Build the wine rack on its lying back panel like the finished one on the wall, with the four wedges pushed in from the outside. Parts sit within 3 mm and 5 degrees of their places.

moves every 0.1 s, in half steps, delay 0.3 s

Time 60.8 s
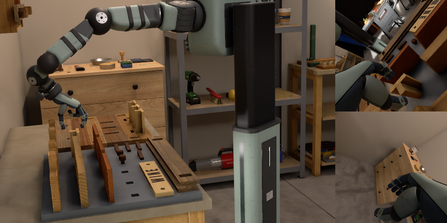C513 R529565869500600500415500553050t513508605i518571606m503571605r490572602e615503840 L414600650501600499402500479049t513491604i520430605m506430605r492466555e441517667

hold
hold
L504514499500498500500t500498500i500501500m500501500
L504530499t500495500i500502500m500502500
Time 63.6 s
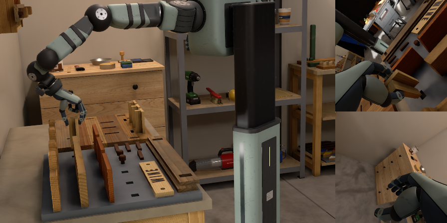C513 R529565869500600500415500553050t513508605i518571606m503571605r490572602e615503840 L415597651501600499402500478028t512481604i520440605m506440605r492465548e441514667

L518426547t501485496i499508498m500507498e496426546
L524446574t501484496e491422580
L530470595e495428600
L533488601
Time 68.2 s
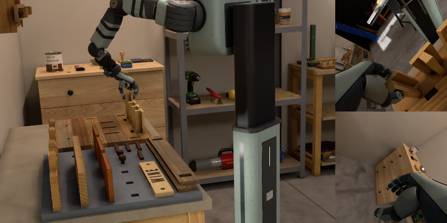C513 R529566869500600500415500553050t513508605i518571606m503571605r490572602e616504840 L450605779499600502403499477027t512480604i520441605m505440605r492464547e453507745

hold
Lt502484496i498509498
Lt502483495
Lt501487497i499507499m500506499
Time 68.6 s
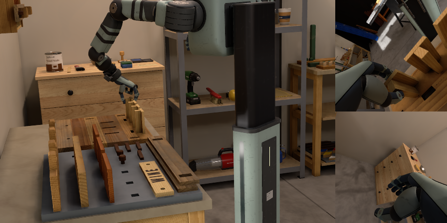C513 R529566869500600500415500553050t513508605i518571606m503571605r490572602e616504840 L450609779499600502403500477027t513480604i520441605m505440605r492464547e453510745

L501500496t500496500i500502500m500502500
L501498496t500501500i501500500m500499500
L501498496i501500500
Lt500501500i500499500
L500498498i500499500m500499500
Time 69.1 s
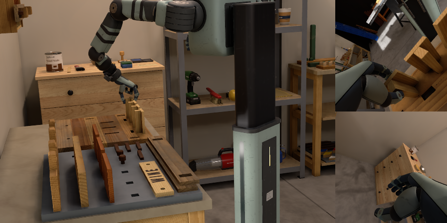C513 R529566869500600500415500553050t513508605i518571606m503571605r490572602e616504840 L450609779499600502403500477028t512480604i519440605m505440605r492464547e453509745

L500494498t500503500i500497500m500497500
L500482498t500507500i500493500m500493500r500501502
L501466496500502500500t500508500i500492500m500492500r500501504
L503452496m500495500r500501504
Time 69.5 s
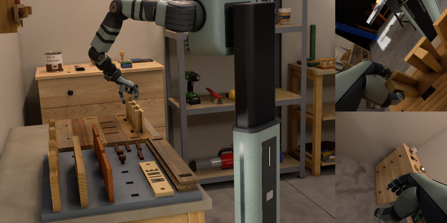C513 R529566869500600500415500553050t513508605i518571606m503571605r490572602e616504840 L450609779499600502403500476031t512483604i520439605m505439605r492464547e453509745

L503444496r500501505
L501448496r500501504
L500460498r500501503
L500478498r500500502
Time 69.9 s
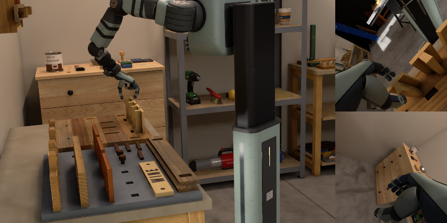C513 R529566869500600500415500553050t513508605i518571606m503571605r490572602e616504840 L450601779499600502403499477047t512490605i520431605m505431605r492465551e455501745

hold
hold
hold
hold
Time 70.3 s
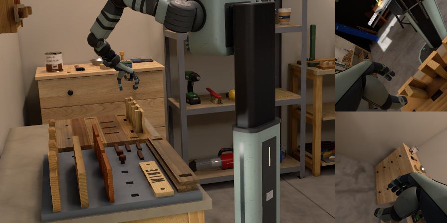C513 R529566869500600500415500553050t513508605i518571606m503571605r490572602e616504840 L450594779499600502403499477048t512491604i520430605m505431605r492466555e456497744

B499500501
B491500510
B477499525
B462497542
B451495553
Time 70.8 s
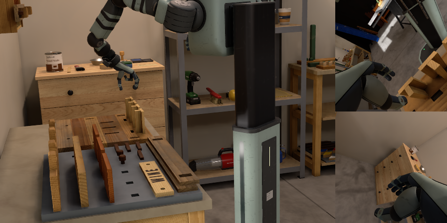C513 R529566869500600500415500553050t513508605i518571606m503571605r490572602e616504840 L450594779499600502403499477048t512491604i520430605m505431605r492466555e456497744

B446495557
B448496555
B458497546
B472498531
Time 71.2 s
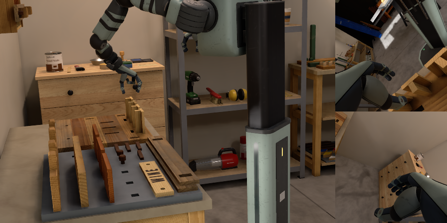C513 R524566856500600500410500543050t513508605i518571606m503571605r490572602e615504837 L456594758499600502406500466048t512491604i520430605m505431605r492466555e466496724

B488499514
hold
hold
hold
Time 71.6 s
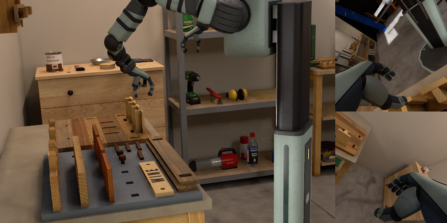C513 R523565838500600500404500529050t513508605i518571606m503571605r490572602e613503832 L470593730498600502412499453048t512491604i520430605m505431605r492466555e483497698

hold
hold
hold
hold
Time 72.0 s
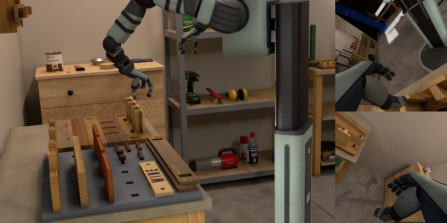C513 R521566840501600499404501530050t513508605i518571606m503571605r490572602e613503833 L468594732499600501412500453048t512491604i520430605m505431605r492466555e483497699

hold
hold
L494500469500486500500t500498500i500501500m500501500
L488500438500470500500t500495500i500505500m500504500
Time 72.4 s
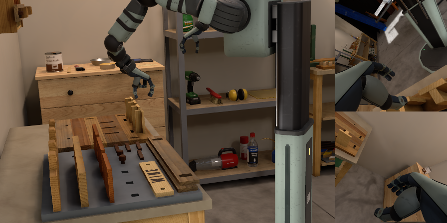C513 R522566839500600500404500530050t513508605i518571606m503571605r490572602e613504832 L469594731498600502412499453048t512491604i520430605m505431605r492466555e483497699

L483500417500458500500m500505500
L479500402500450500500t500495500i500505500m500505500
L475502398500448498500t501492499i499503499
L475504398500446498500t501500500i500501500m500501500
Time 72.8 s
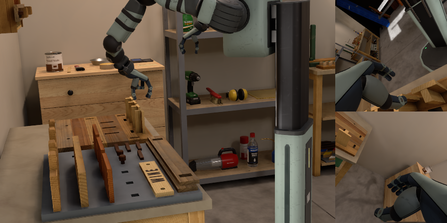C513 R522566839500600500404500529050t513508605i518571606m503571605r490572602e613504832 L467594726499600501417499444045t512489605i520432605m505432605r492466555e482495696

L475502400500446500500t500498500i500502500m500501500
L477502400500446500500t500502500i500500501
L477502398500446498500
L477502398498448498500
